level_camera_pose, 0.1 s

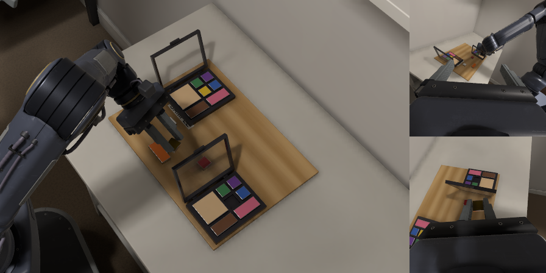R -45 970 569, 61 67 -41, -56 0 -83, 25. L -345 790 829, 82 26 -51, -44 -27 -85, 110. Base. Camera 1110, 2 86 51, 100 -3 0
R489742392561567459444500417025 L414697457582526449456473415110 B500500500

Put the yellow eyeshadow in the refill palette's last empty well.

R490736390567567469458500409021
